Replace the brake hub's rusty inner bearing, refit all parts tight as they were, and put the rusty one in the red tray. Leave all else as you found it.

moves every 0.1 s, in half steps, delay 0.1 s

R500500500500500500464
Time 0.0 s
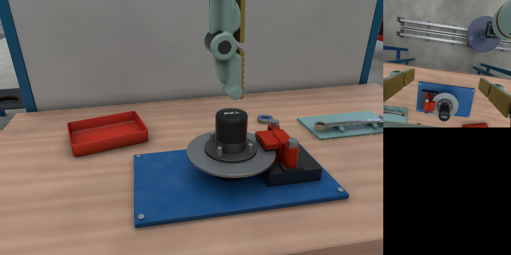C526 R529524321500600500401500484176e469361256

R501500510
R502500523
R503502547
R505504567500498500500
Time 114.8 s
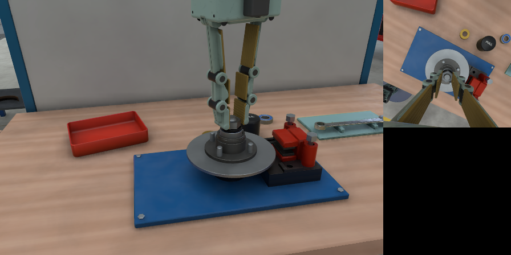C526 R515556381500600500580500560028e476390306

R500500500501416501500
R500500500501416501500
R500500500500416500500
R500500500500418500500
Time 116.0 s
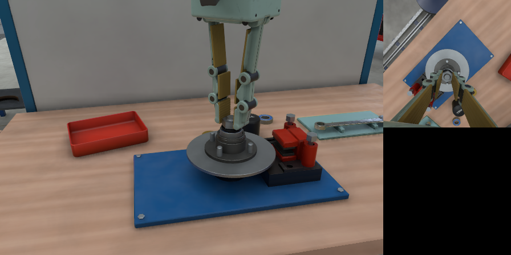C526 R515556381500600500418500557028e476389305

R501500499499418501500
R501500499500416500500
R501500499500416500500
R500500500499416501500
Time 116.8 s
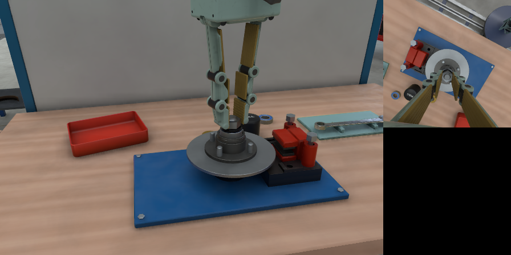C526 R515556381500600500420500440028e476389305

R501500499500418500500
R501500499499418499500
R501500499499416499500
R501500499500416500500
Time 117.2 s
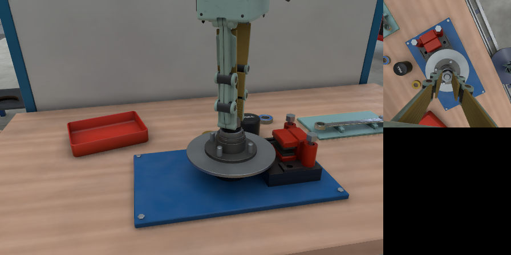C526 R515556381500600500470500405028e476389305

R501500499499416499500
R501500499499416499500
R503500500500418500500
R503500500500418500500
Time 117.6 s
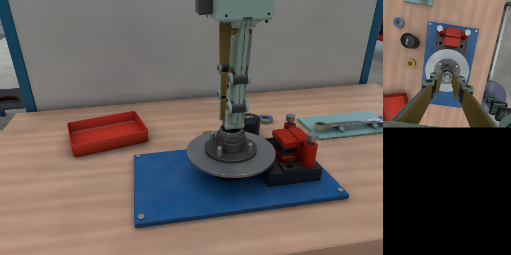C526 R515556381500600500532500405028e476390305

R503500500499416499500
R501500501501434499500
R501500501500468500500
hold
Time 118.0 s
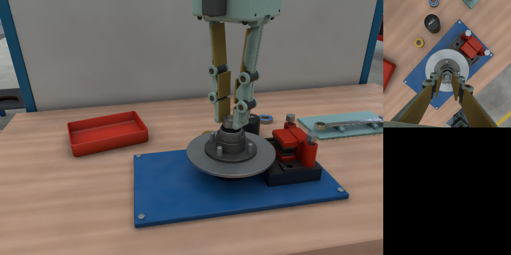C526 R515556381500600500575500434028e476390306

hold
R501500501500502500514
hold
hold
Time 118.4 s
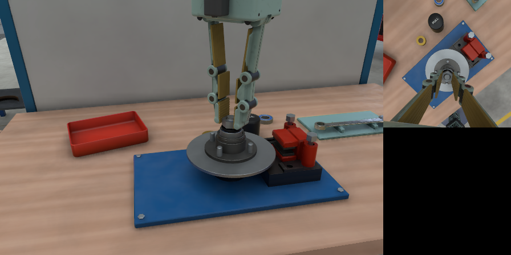C526 R515556381500600500576500434031e476390306

hold
R500500500500506500500
R500500500500534500500
R499500499500566500500
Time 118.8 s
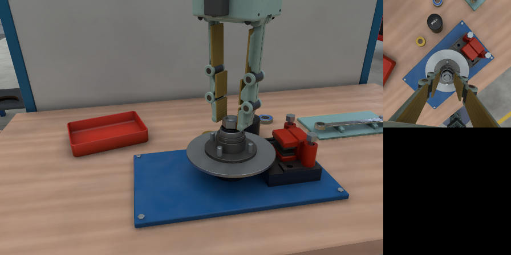C526 R515556381500600500568500427042e476390306

R499500499500580500500
R500498500499582499500
R501500501499582499500
R500500500500582500500
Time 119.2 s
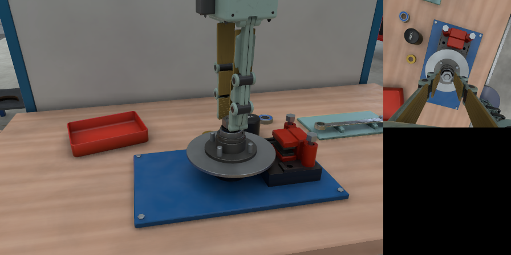C526 R515556381500600500514500401042e476390306

R500500500500582500500
R500500500500582500500
R500500500500582500500
R500500500500582500500
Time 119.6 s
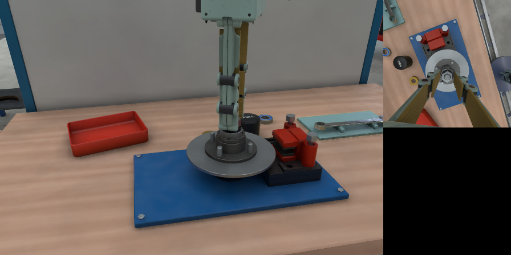C526 R515556381500600500454500411042e476390305

R500500500500582500500
R500500500500582500500
R500500500500582500500
R500500500500582500500
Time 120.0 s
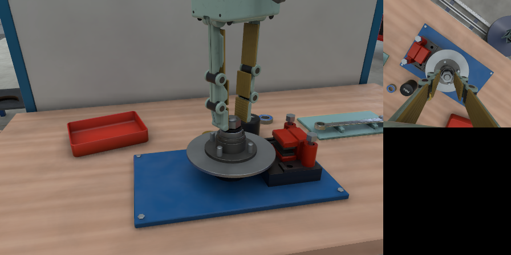C526 R515556381500600500411500455042e476389305

R500500500500582500500
R500500500500582500500
R500500500500582500500
R500500500500582500500
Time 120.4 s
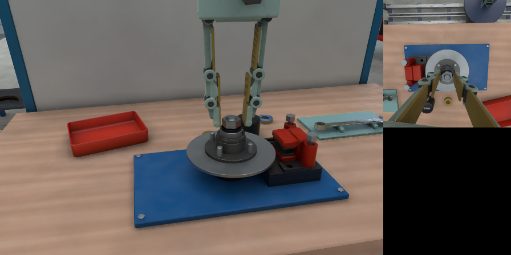C526 R515556381500600500401500515042e476389305

R500500500500582500500
R500500500500582500500
R500502500500582500500
R500500500500582500500
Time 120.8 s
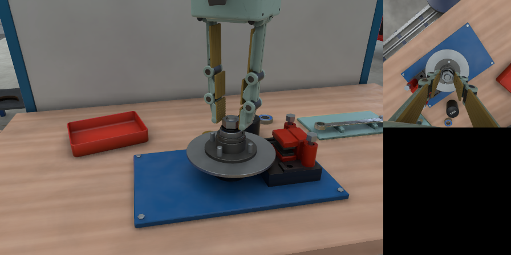C526 R515556381500600500428500570042e476389305

R499498501500582500500
R499500501500582500500
R500500500500582500500
R501500499500582500500
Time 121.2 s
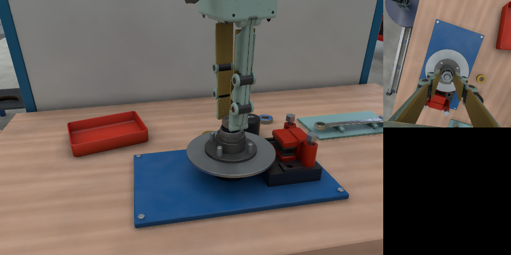C526 R515556381500600500482500598042e476389305

R500500500500582500500
R500500500500582500500
R500500500500582500500
R500500500500582500500
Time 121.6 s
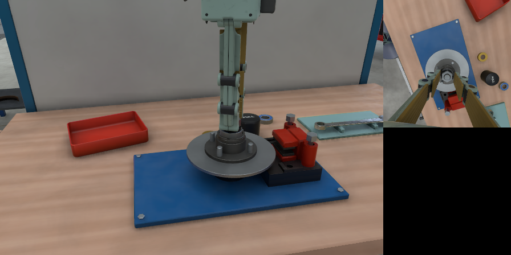C526 R515556381500600500543500590042e476390306

R500500500501582501500
R500500500500582500500
R500500500500582500500
R499500501500572500500
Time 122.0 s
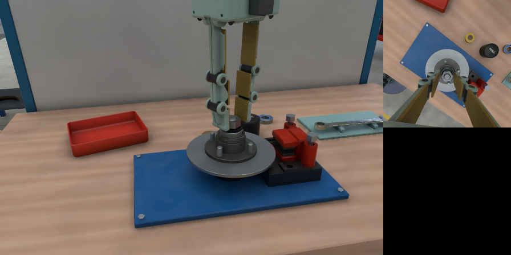C526 R515556381500600500587500549042e476390305

R500500500500540500500
R500500500500512500500
R500500500
hold
R500500500500498500460
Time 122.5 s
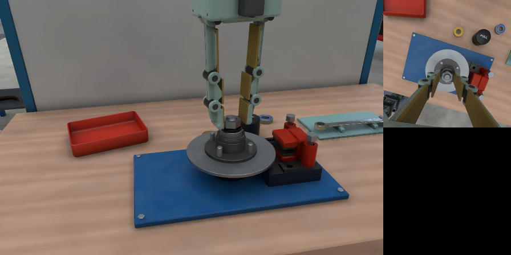C526 R515556381500600500595500532042e476390305

R500500500500500500460
R500500500500500500460
R500500500500500500460
hold
hold
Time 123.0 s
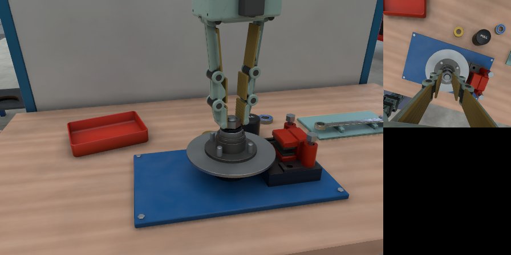C526 R515556381500600500595500532029e476390305

hold
hold
R500500500500490500500
R500500500500458500500
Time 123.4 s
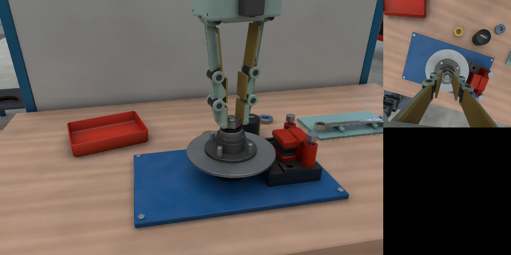C526 R515556381500600500594500533028e476390305

R500500500500430500500
R500500500500420500500
R500500500500418500500
R500500500500418500500
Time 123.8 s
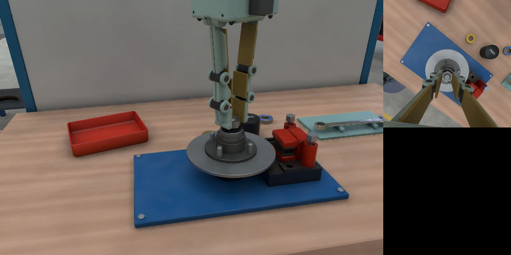C526 R515556381500600500567500575028e476390305

R500500500500418500500
R500500500500418500500
R500500500500416500500
R500500500500418500500
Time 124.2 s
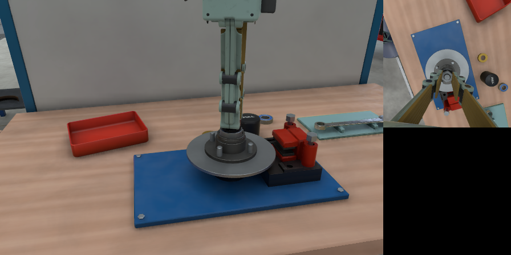C526 R515556381500600500511500599028e476390305

R500500500500418500500
R500500500500418500500
R500500500500418500500
R500500500500418500500
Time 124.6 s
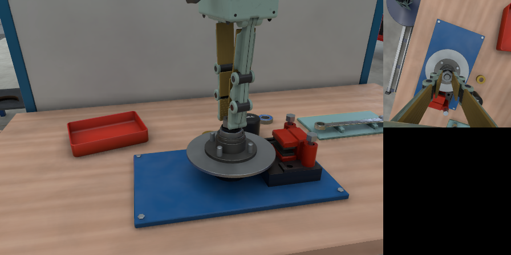C526 R515556381500600500451500587028e476390305

R500500500500418500500
R500500500500418500500
R500500500500418500500
R500500500500416500500
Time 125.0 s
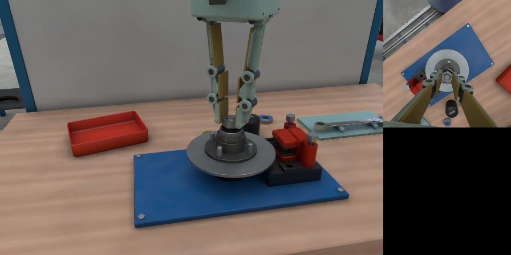C526 R515556381500600500410500543028e476389305

R500500500500418500500
R500500500500418500500
R500500500500418500500
R501500499500418500500
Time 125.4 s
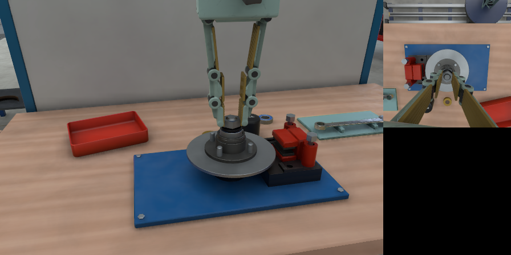C526 R515556381500600500402500482028e476389305

R501500499500418500500
R500500500500418500500
R500500500500418500500
R500500500500418500500
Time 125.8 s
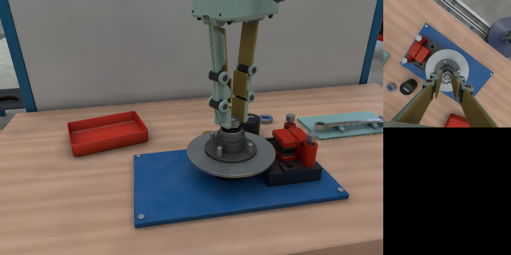C526 R515556381500600500430500428028e476389305

R501500499500418500500
R501500499500416500500
R501500499500418500500
R500500500500418500500
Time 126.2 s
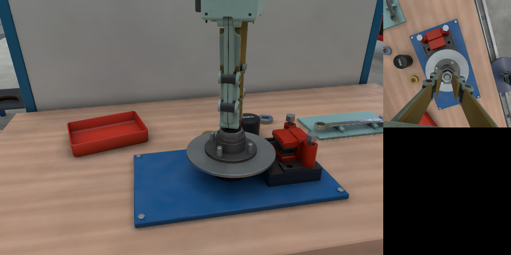C526 R515556381500600500485500401028e476389305

R500500500500418500500
R500500500500418500500
R501500499500418500500
R501500499500418500500
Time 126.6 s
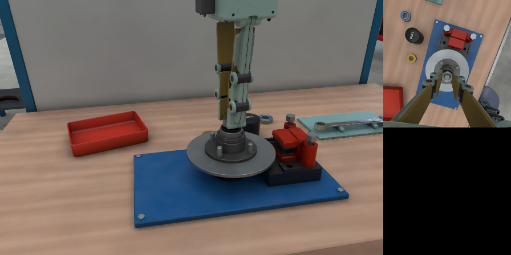C526 R515556381500600500545500411028e476389305

R500500500500434500500
R500500500500464500500
hold
hold
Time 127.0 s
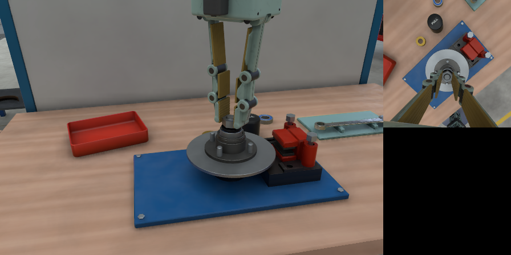C526 R515556381500600500576500435028e476389305

R500500500500502500514
hold
R500500500500500500500
hold
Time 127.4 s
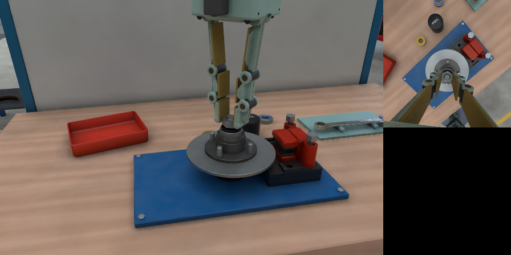C526 R515556381500600500575500434040e476389305

hold
hold
R500500500500504500500
R500500500500532500500
R500500500500564500500
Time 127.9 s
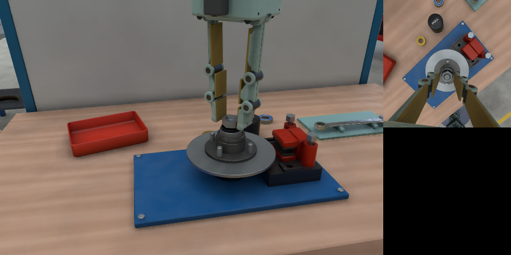C526 R515556381500600500573500432042e476389305

R500500500500578500500
R500500500500582500500
R500500500500582500500
R500500500500582500500
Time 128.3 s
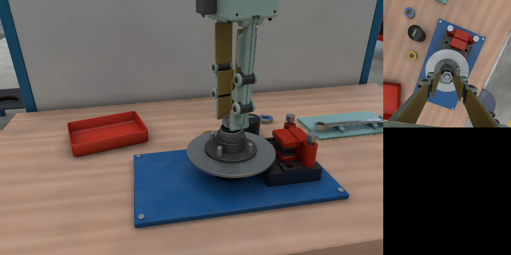C526 R515556381500600500523500403042e476389305

R500500500500582500500
R500500500500582500500
R500500500500582500500
R500500500500582500500
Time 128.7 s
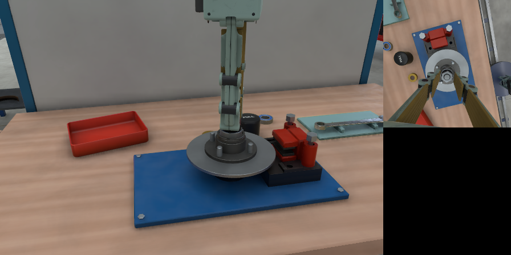C526 R515556381500600500462500407042e476389305

R500500500500582500500
R500500500500582500500
R500500500500582500500
R500500500500582500500
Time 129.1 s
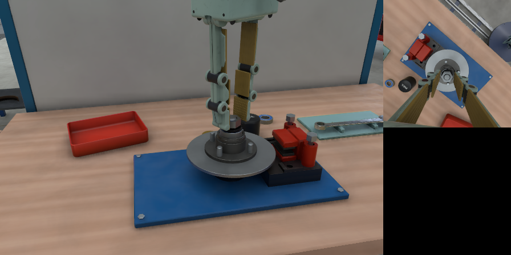C526 R515556381500600500415500447042e476389305

R500500500499582501500
R500500500499582501500
R501500501500582500500
R500498500500582500500
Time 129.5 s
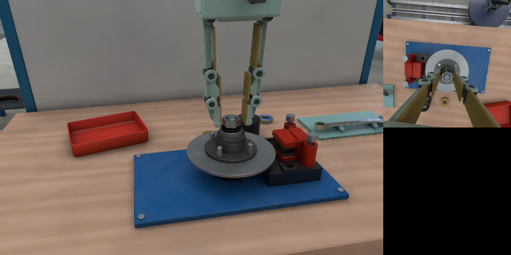C526 R515556381500600500400500506042e476390305

R500500500500582500500
R500500500500582500500
R500500500500582500500
R500500500500582500500
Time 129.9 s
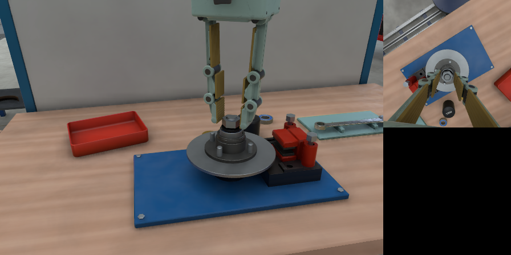C526 R515556381500600500422500563042e476389305

R500500500500582500500
R500500500500582500500
R500500500500582500500
R500500500500582500500
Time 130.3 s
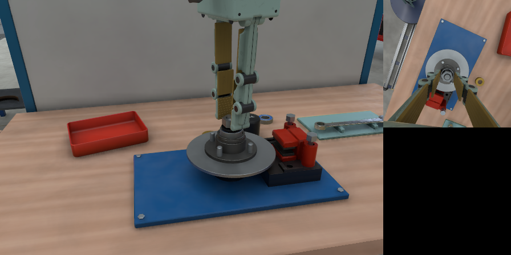C526 R515556381500600500473500596042e476389305

R500500500500582500500
R500500500500582500500
R500500500500582500500
R500500500500582500500
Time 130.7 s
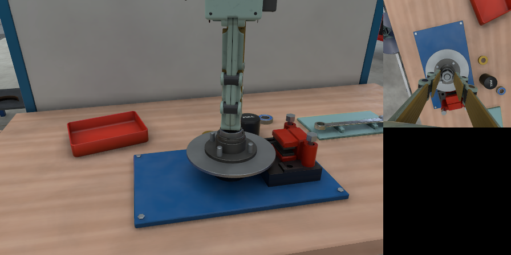C526 R515556381500600500534500594042e476389305

R500500500500582500500
R500500500500582500500
R500500500500580500500
R500500500500574500500
